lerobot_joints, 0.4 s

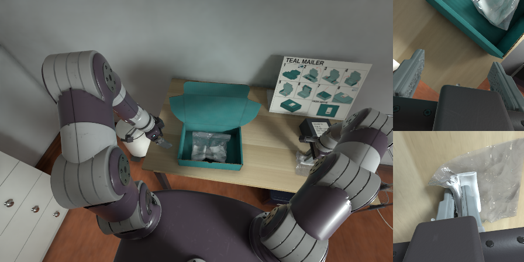R joints 35 60 13 74 -1 34 56, 450 -463 758, -1 -1 -100, -100 0 1, 12. L joints 20 8 41 110 55 27 -128, 382 217 886, 20 -32 -92, -84 -54 0, 94. Torso joints 671. Base. Camera 9 13 1534, 54 9 -83, 17 -99 0
{"right_j1.pos": 35.0, "right_j2.pos": 60.2, "right_j3.pos": 12.6, "right_j4.pos": 73.7, "right_j5.pos": -0.9, "right_j6.pos": 33.6, "right_j7.pos": 55.9, "right_grip.pos": 13, "left_j1.pos": 19.9, "left_j2.pos": 7.6, "left_j3.pos": 40.6, "left_j4.pos": 110.3, "left_j5.pos": 54.8, "left_j6.pos": 27.2, "left_j7.pos": -127.7, "left_grip.pos": 100, "t1.pos": 671.2, "forward.pos": 0.0, "left.pos": 0.0, "turn_left.pos": 0.0}

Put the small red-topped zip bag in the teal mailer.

{"right_j1.pos": 34.2, "right_j2.pos": 52.3, "right_j3.pos": 12.9, "right_j4.pos": 79.3, "right_j5.pos": -0.5, "right_j6.pos": 35.4, "right_j7.pos": 55.8, "right_grip.pos": 9, "left_j1.pos": 20.0, "left_j2.pos": 7.4, "left_j3.pos": 40.6, "left_j4.pos": 110.4, "left_j5.pos": 54.8, "left_j6.pos": 27.2, "left_j7.pos": -127.8, "left_grip.pos": 100, "t1.pos": 670.9, "forward.pos": 0.0, "left.pos": 0.0, "turn_left.pos": 0.0}
